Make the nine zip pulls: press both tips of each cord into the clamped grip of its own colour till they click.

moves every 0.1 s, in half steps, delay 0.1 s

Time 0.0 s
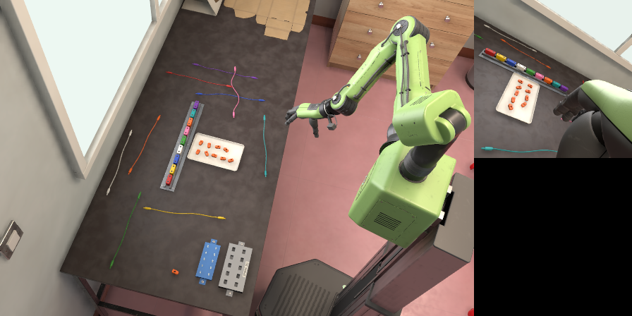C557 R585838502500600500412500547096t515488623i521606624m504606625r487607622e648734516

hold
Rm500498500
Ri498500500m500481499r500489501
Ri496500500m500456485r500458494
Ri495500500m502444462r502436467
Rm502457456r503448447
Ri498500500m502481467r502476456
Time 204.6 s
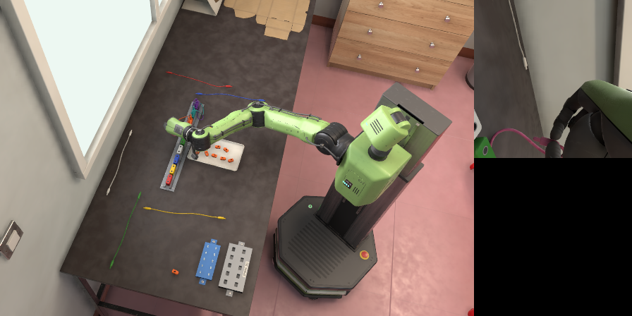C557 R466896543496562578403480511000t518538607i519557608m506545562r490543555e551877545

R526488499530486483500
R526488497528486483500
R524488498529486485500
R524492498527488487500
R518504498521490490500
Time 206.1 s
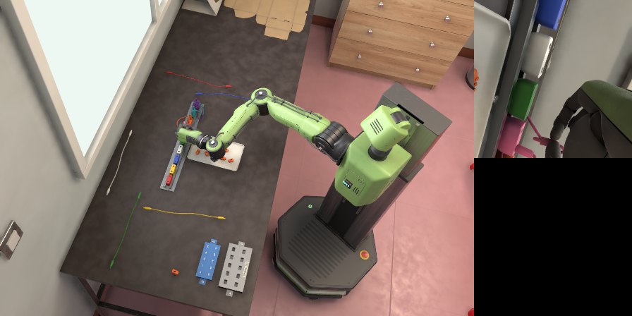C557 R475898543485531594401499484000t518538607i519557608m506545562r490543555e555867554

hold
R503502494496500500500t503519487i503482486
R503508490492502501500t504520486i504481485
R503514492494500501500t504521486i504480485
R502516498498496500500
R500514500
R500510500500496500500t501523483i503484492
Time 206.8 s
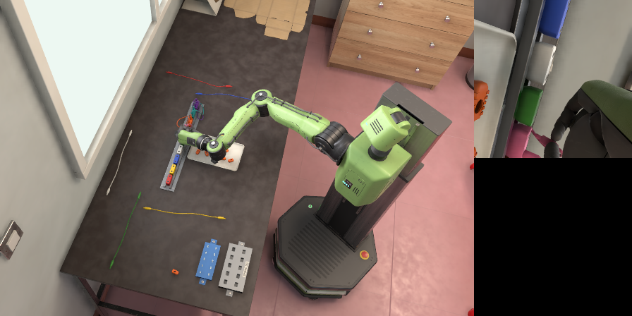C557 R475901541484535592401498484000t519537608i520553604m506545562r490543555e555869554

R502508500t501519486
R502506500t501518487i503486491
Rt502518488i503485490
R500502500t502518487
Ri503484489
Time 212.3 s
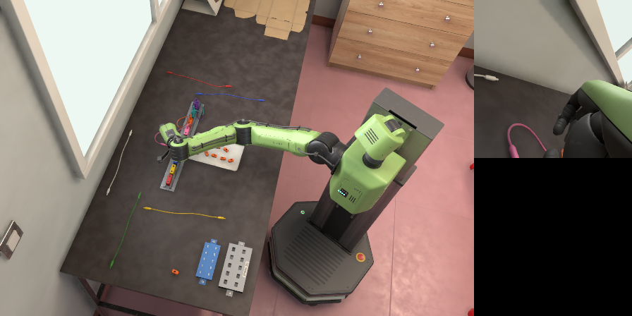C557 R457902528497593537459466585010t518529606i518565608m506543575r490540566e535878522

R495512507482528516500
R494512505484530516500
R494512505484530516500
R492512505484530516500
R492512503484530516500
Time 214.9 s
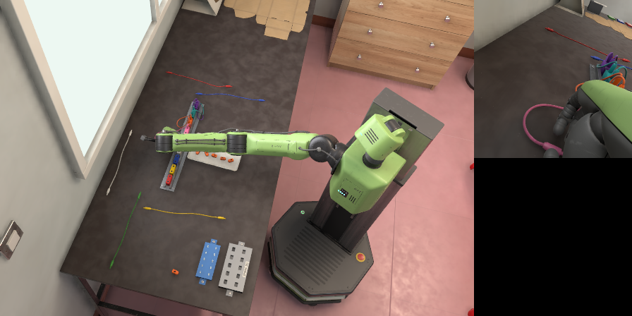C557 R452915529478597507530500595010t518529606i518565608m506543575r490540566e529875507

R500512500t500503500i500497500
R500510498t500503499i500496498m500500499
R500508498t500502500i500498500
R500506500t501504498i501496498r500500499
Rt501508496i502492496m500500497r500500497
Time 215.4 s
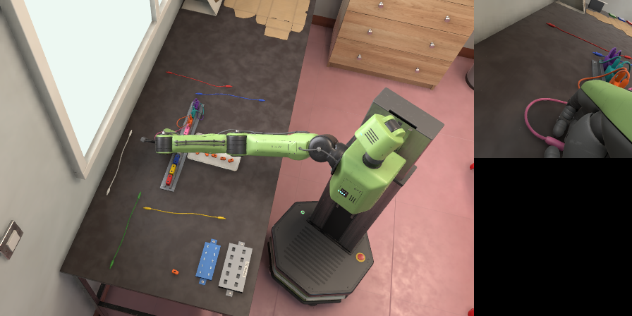C557 R452918529478597506530500595005t518532606i518562607m506543574r490540566e529875506

Rt501509496i502490495
Rt500509496i501491496m500500497r500500497
Rt500506498i500494498m500500497r500500497
Rt500502500i500497500m500500497
Rm500500497r500500497
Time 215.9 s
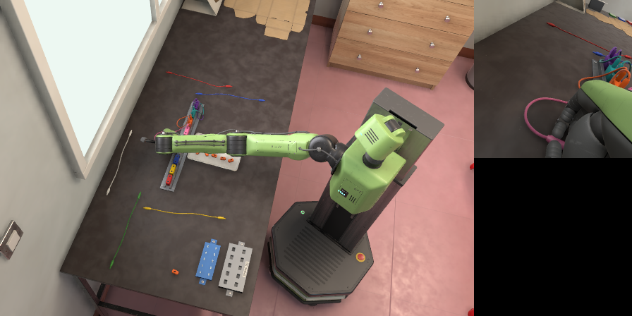C557 R452919529478597506530500595000t518538604i519557606m507543570r490540561e529876506

Rm500500497r500501497
Rt500504499i501495498m500500497
Rm500500497r500501498
R500498500m500500497r500501498
R500488500t500506498i501494497m500501498
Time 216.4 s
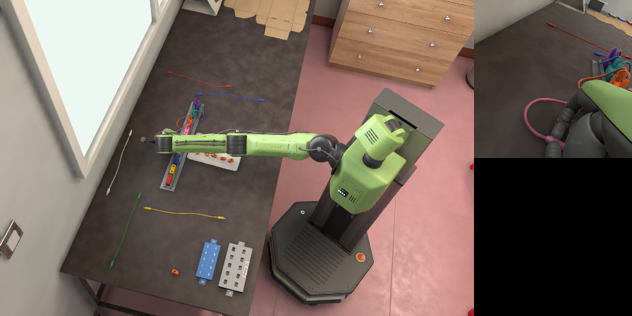C557 R452918529478597507531500595000t518537605i519556606m507543565r490542558e529876506

R500474500t500505498i501495498r500501498
R496458500500498504500m500501499
R490446501501496506500m500501499
R482434500499494510500i501494497
R478424498495492513500
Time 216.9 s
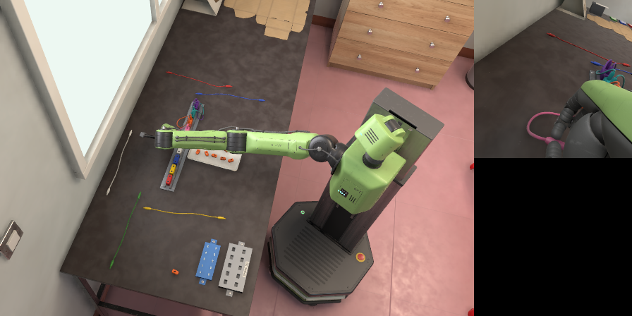C557 R450908530475597506528501596000t518538605i519556607m507545563r490543555e528873508

R476420498495490515500
R478422498495490515500
R482432498495492515500
R486446497497494512500
R492470499499496506500
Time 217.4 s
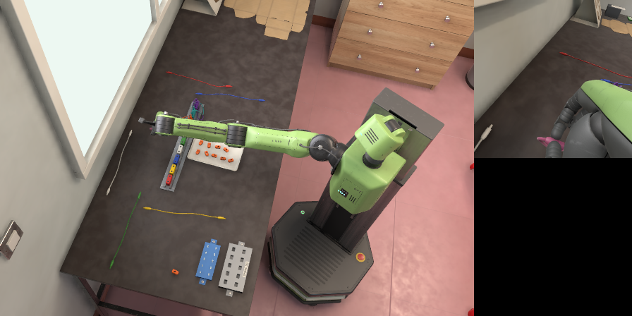C557 R444889529463593500520508598000t518537605i519556607m507545562r490543555e527866510

hold
hold
R500500500
hold
hold
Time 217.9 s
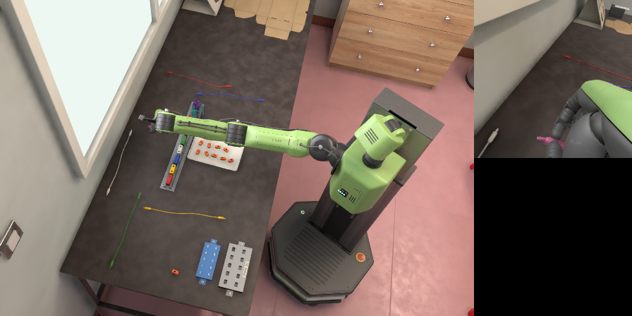C557 R443886529461592499519509598000t518537605i519556607m507545562r490543555e527865511

B495500500
B487500501
B476500505
B466499509
B457499512
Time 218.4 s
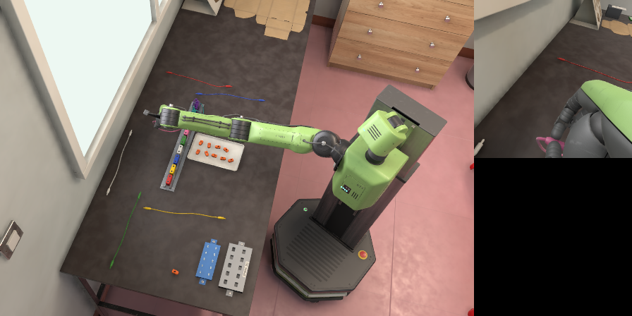C557 R448886536462592499520509598000t518537605i519556607m507545562r490543555e531865516

B449499512
B442498511
B437498511
B434498509
B432498508
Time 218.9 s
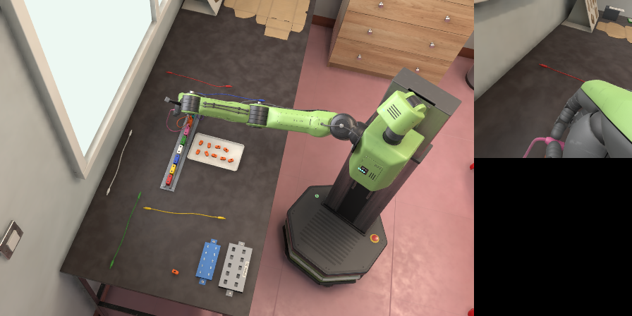C557 R467886553461592498517509598000t518537605i519556607m507545562r490543555e548865534

Rt501505499i501494496 B433498508
B434498506
B437498505
B441498503
B447499502
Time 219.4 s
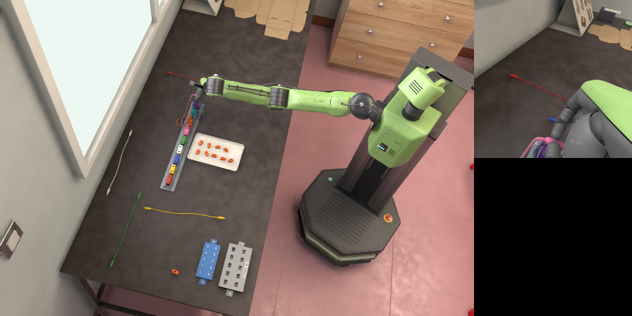C557 R488886575461592497514509599000t518538606i519556607m507545562r490543555e570865559

B456499500
B465499501
B474499501
B484499499
B494499500
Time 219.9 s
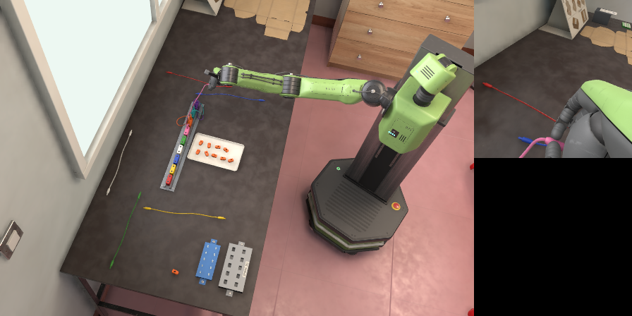C557 R500886589461592497513509599000t518538606i519556607m507545562r490543555e583865575

B500499511
B501499530
R499500494 B500499544
R501498494 B500499544
B500499530
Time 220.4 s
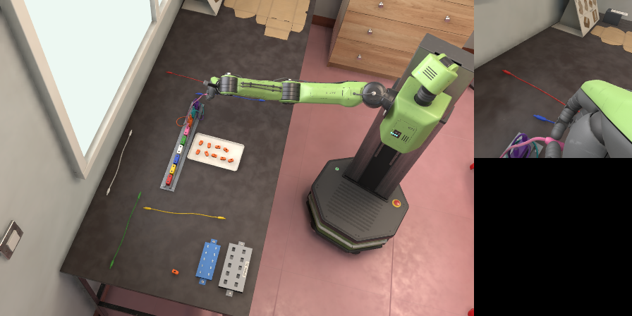C557 R497886570462592493504509599000t518538606i519556607m507545562r490543555e582865567

R500500502
R499500506500500500500
hold
hold
hold
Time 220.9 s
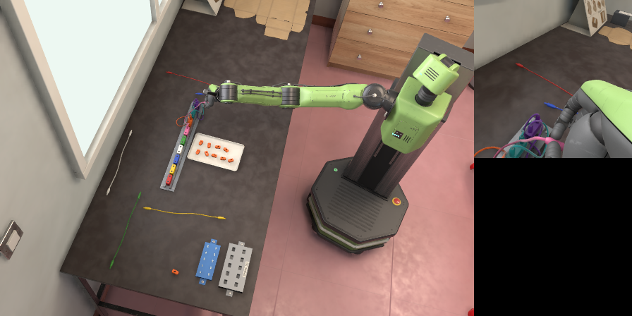C557 R496886563462592492501509600000t518538606i519556607m507545562r490543555e581865560

hold
R504510502502502498500 B500500500
R510522501502506496500
R514534503503508492500
R519544504503510490500
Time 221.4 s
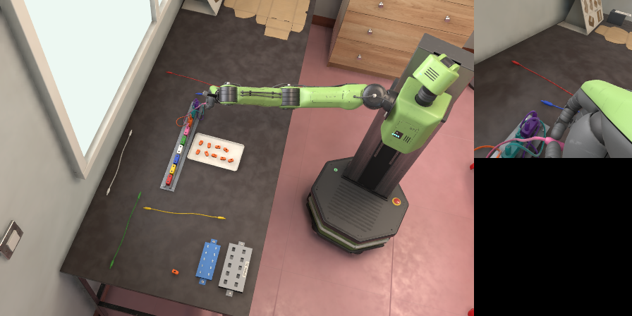C557 R497889564464593494504508600000t518538606i519556607m507545562r490543555e582866560

R525556505505514487500
R529566507505516487500
R531568507507516487500
R531568507507516487500
R525560505503512490500
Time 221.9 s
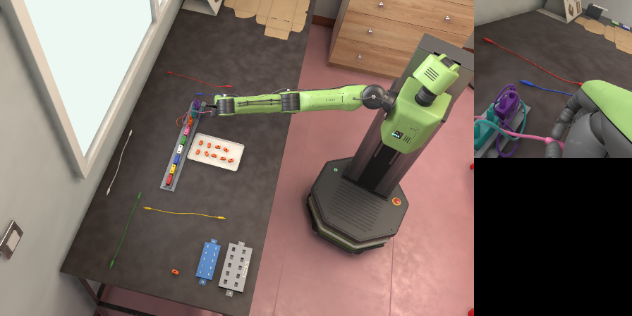C557 R505906566474597503518502598000t518538606i519556607m507545562r490543555e583871559

R515550505501508492500
R508540501
R502530500
hold
R500504500
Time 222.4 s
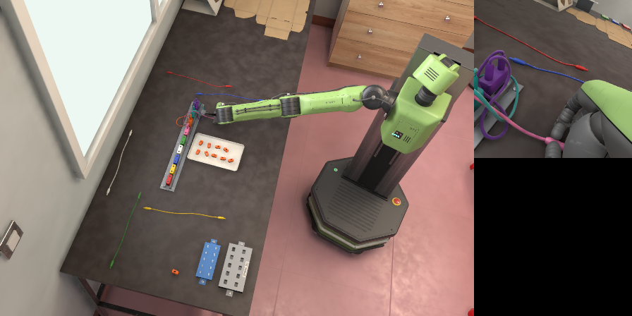C557 R508918567479598505523500597000t518538606i519556607m507545562r490543555e584875556

hold
hold
Rt501504498i501495497
Rt500501499i500498499
Rt500499500i500501500
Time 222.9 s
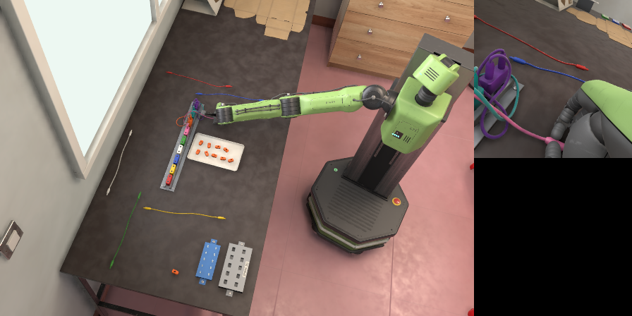C557 R507918567479598505523500597000t518538606i519556607m507545562r490543555e584875556

Rt500498500i500502500
Rt500496501i500504500
Rt500495500i499505500
Rt500494501i499506500m500499505r500498505
Rt500496500m500499506r500498507
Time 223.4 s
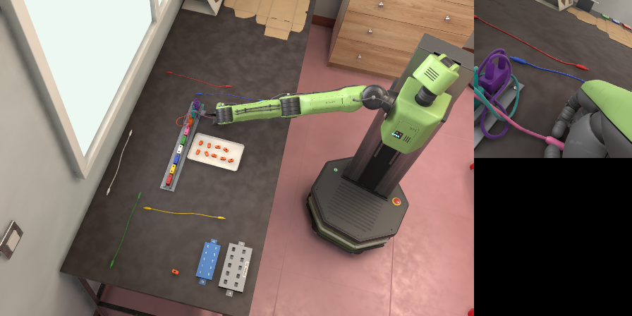C557 R507918567479598505523500597005t518533606i518561607m507545562r490543555e584875556

Rm500500506r500498508
Ri500501501m500500506r500499506
R500496500m500500506
R500484500r500500502
R502472500
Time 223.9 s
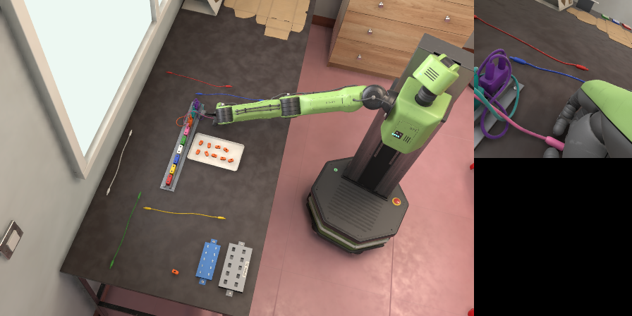C557 R507917567479598505523500597009t518530606i518564608m507544573r490540565e584875556

R502466500500500502500
R500466500
R500478500
hold
hold
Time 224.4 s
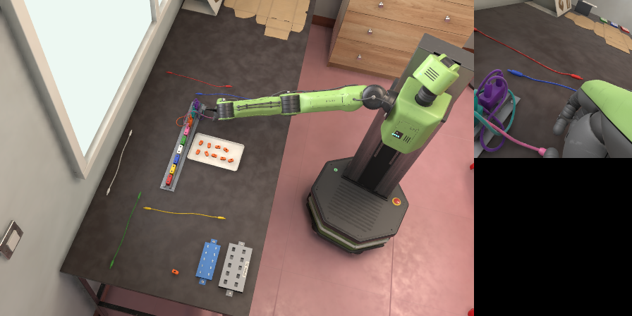C557 R507910566478597505523500597009t518530606i518564608m507544574r490540566e583873558

hold
R491488515496506504500
R481476530493510509500
R478472538491512511500
R480476536491512511500
R488484521495508509500
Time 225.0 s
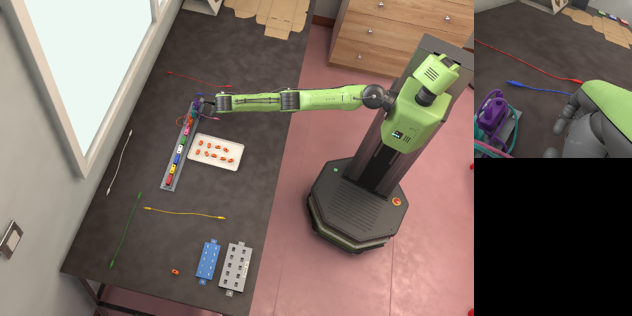C557 R504906572473596502528506596009t518530606i518564608m507544574r490540566e582869559

hold
hold
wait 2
B500500499
B500500490
B500500475
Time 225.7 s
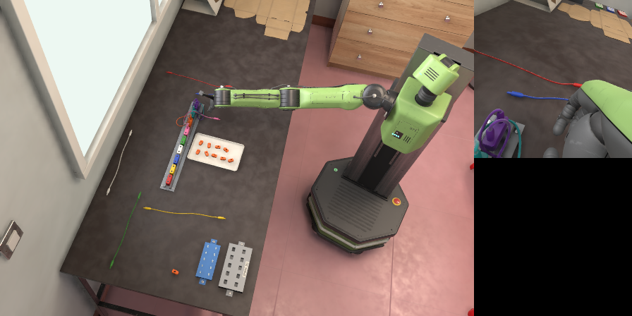C557 R502904574470595501531509595009t518530606i518564608m507544574r490540566e582867560

R500500504 B500500457
R501500506 B500500443
R501500506 B500500435
B500500435
R502498500500500500500 B500500440
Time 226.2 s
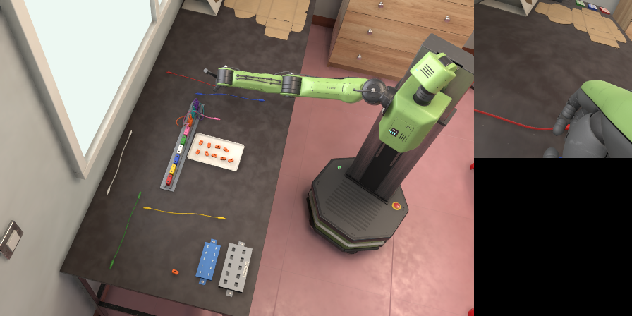C557 R510905609471595506547509588009t518530606i518564608m507544574r490540566e586867581

B500500449
R500500498 B500500463
R500500496 B500500481
R499500494 B503500495
B513500499
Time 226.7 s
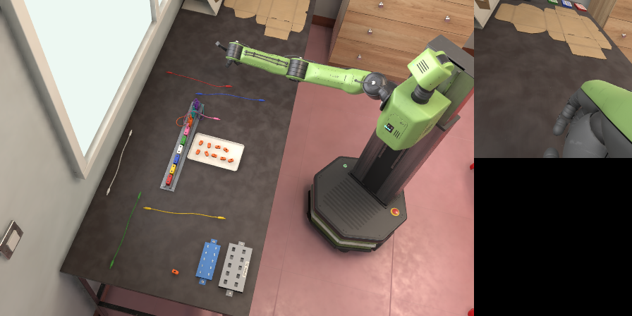C557 R524905641472595510561509579009t518530606i518564608m507544574r490540566e594867601

R498500496 B528500497
B541500496
B551500495
B558500493
B562500491
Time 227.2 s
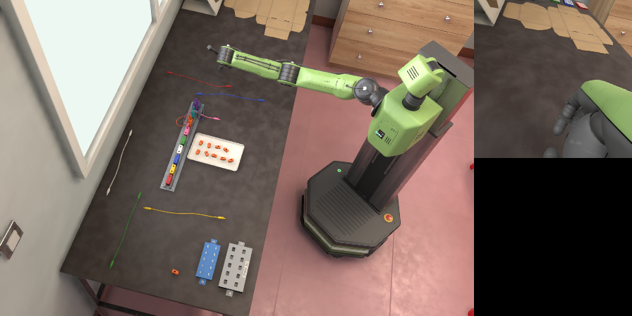C557 R512905633472595511562509578009t518530606i518564608m507544574r490540566e582867592

B561500490
B558499490
B551500491
R502498502 B542500495
B530500496
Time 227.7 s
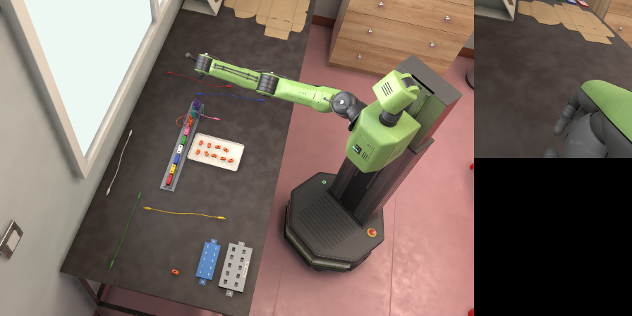C557 R491905619473595512564509576009t518530606i518564608m507544574r490540566e559867576

B516500496
hold
hold
hold
hold
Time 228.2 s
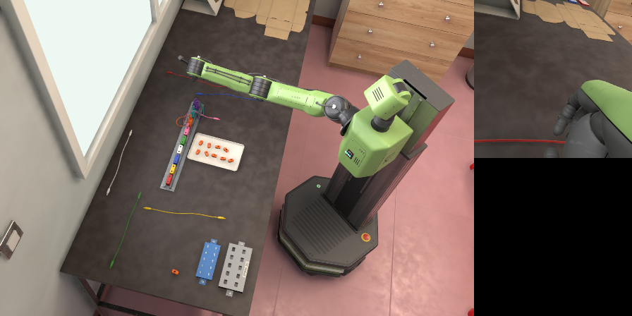C557 R485904616473595512565509575009t518530606i518564608m507544574r490540566e553867572

hold
hold
hold
R490498497504492502500
R479496496509484505500
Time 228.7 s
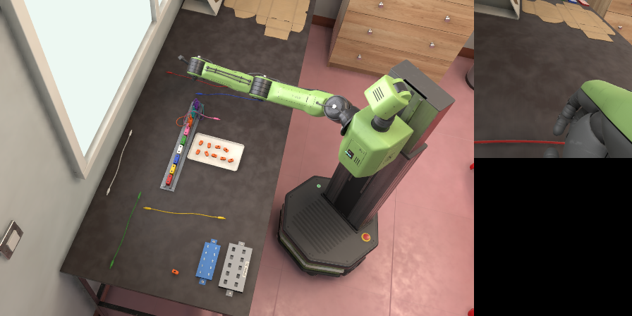C557 R485904616473595512565509575009t518530606i518564608m507544574r490540566e553867572

R471494495511478507500
R467490493511476509500
R461490492515472509500
R459490490517470510500
R457490488517468510500
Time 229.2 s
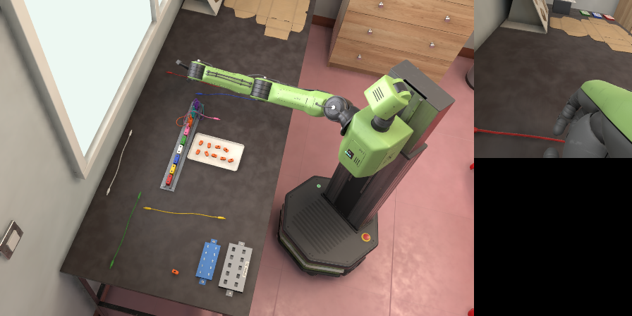C557 R477903615464592516548504588009t518530606i518564608m507544574r490540566e555870573

R457490488515468510500
R459490490515470510500
R461488490517470510500
R461488488517468512500
R461490488517468512500
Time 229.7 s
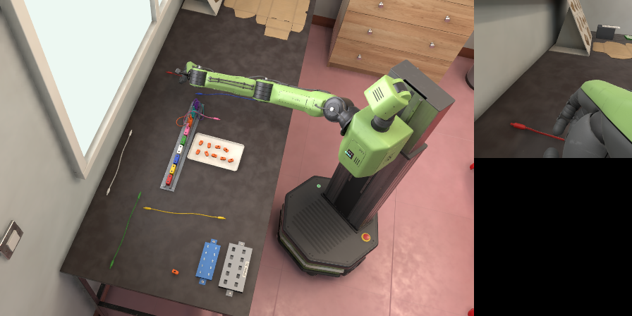C557 R466900612451586517521492598009t518530606i518564608m507544574r490540566e558874575

R463490488515468510500
R464490486515470510500
R466490485517470510500
R469492487517468510500
R469492487517468510500
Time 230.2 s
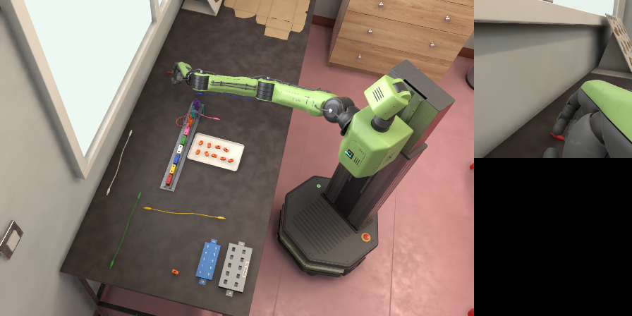C557 R455897608439578514493478597009t518530606i518564608m507544574r490540566e561876579

R472492485515468510500
R474494485515468510500
R478496486515468510500
R483498488515468510500
R484498486515468510500
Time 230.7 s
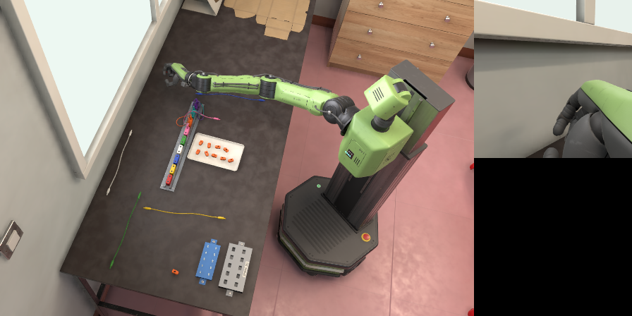C557 R448895604429570505468461587009t518530606i518564608m507544574r490540566e564876583

R488498485513468509500
R495498486513468509500
R499498486513466507500
R503496486513466505500
R505494485513466505500
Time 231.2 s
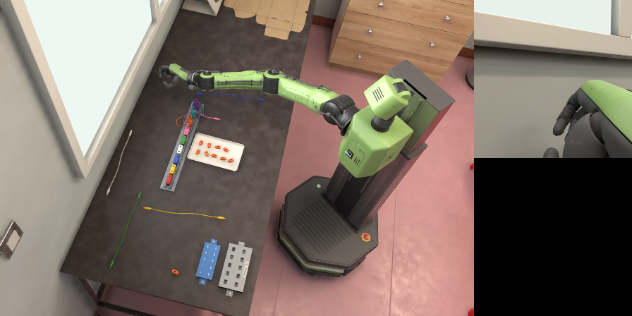C557 R445894600424564491448448568009t518530606i518564608m507544574r490540566e568874589

R509492485514466503500
R512492483514466501500
R514490482512466501500
R516488482512464499500
R518488482512466497500
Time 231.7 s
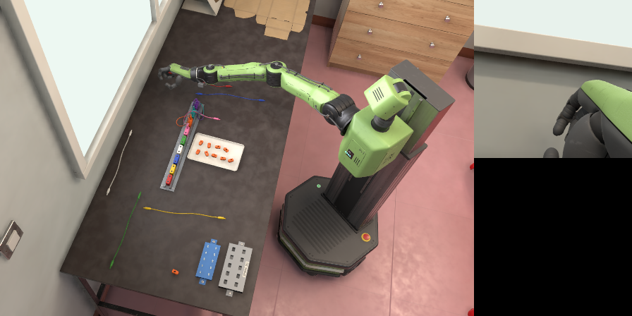C557 R447892595428565475432440541009t518530606i518564608m507544574r490540566e571867594

R522486482514466495500
R524486481514466495500
R526486481512466495500
R528486481511466493500
R530486481513466493500
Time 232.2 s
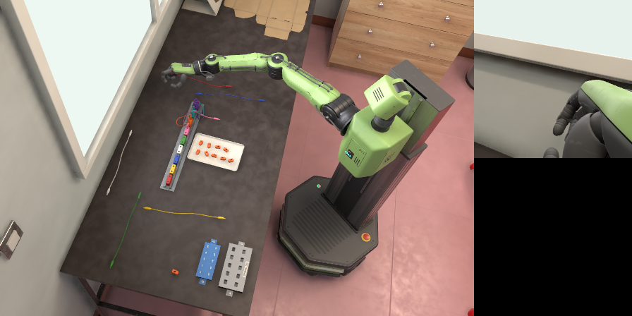C557 R453889590441571462421440509009t518530606i518564608m507544574r490540566e571857597

R532484479513466493500
R532486479513468491500
R534486478513468491500
R536488480513466491500
R538490480515466490500
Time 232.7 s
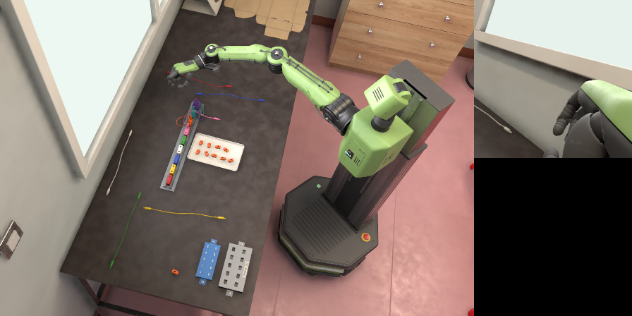C557 R462886584460580456419447477009t518530606i518564608m507544574r490540566e569848596

R540492478515466488500
R540494478513468489500
R540496478513468489500
R542500478513468489500
R544504479513468489500
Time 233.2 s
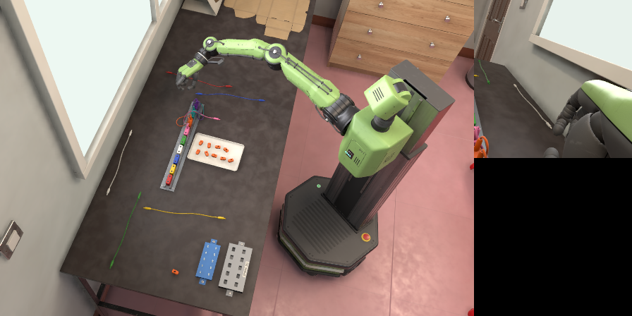C557 R474885578481589458426459447009t518530606i518564608m507544574r490540566e566841593

R544508479513468489500
R544512479515468486500
R544518479515468486500
R544526479513468487500
R546532479512468485500
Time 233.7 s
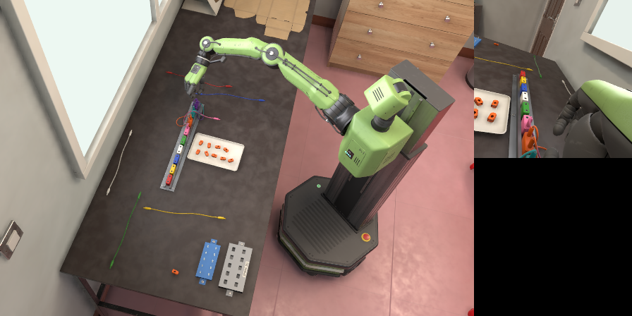C557 R486888573503595468442475422009t518530606i518564608m507544574r490540566e563836589

R546540481512468485500
R546548481512470485500
R546558481512470485500
R547564483512472485500
R541560488511478489500
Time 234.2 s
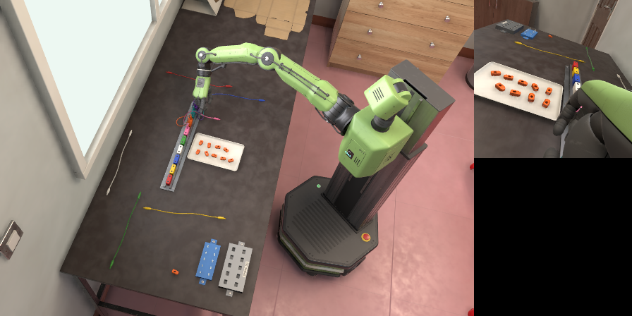C557 R499900569524596483465492407009t518530606i518564608m507544574r490540566e559836584

R533554491507482491500
R519546494506490499500
R508536497503496506500
R500520500
hold
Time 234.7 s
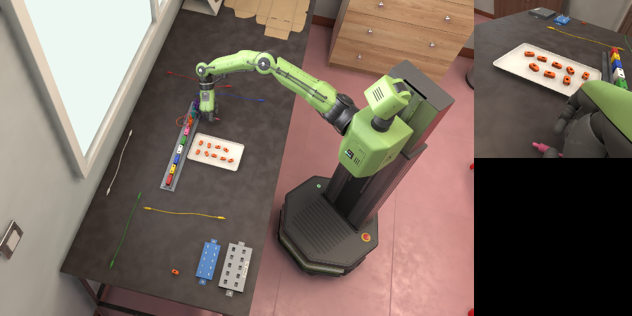C557 R507914567530595493478500402009t518530606i518564608m507544574r490540566e557838582

hold
hold
R498506500502500502500
R498512500
R500512500502500504500
R500512500t500501500
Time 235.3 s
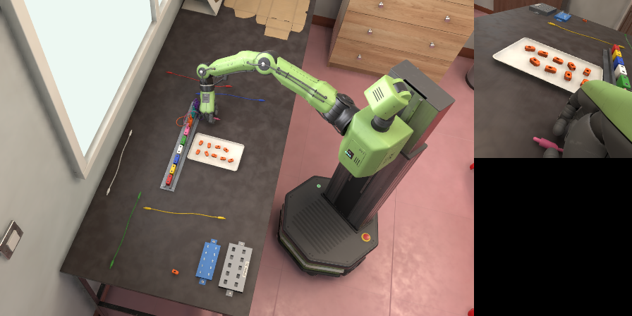C557 R506916567528596494478501402009t518530606i518564608m507544574r490540566e557838582

R500510500500500504500t500504499i500496498
R500508500t500502500i500498500
R500504500t500505498i501495498m500500499r500500499
Rt501509496i502491496m500500497r500500497
Rt501513494i502488494
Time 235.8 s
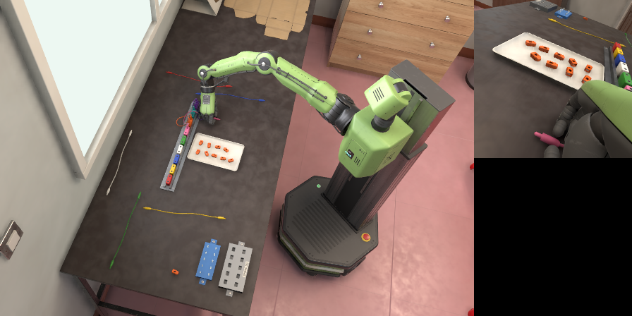C557 R506918567526597495478500402005t518533605i518561607m507544574r490540565e557839582

Rt501511495i502490495m500500497r500500497
Rt501506498i501494498m500500497r500500497
Rt500501500i500497500m500500497
Rm500500497r500500497
Rt500502499i500497498m500500497r500501497
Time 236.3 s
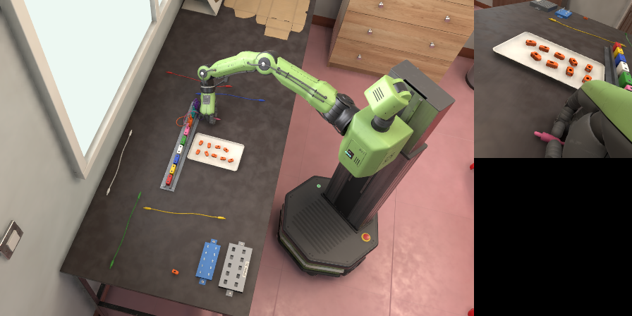C557 R506918567526596495478500402000t518538604i519557606m507544569r490540561e557839582

Rt500504498i501496497m500500497
R500500500t500507497i501494497m500500497r500501498
R500488500498500496500t500502499i500497499m500500497r500501498
R500474496497500494500t500504500i501496499
R492466483496498498500t500504499i501495498m500501498r500501499
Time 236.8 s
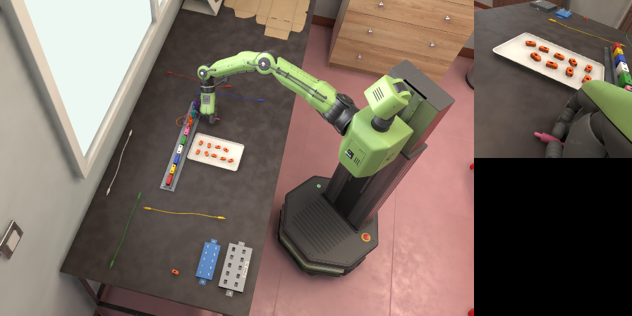C557 R506917567527596494478500403000t518538604i519557606m507544564r490542557e557839582

R484464465496494504500r500501499
R470464447497492512500i501494497
R457464432500490522500
R446462427503492530500t500505498
R440464428505494534500t501507497i501493496
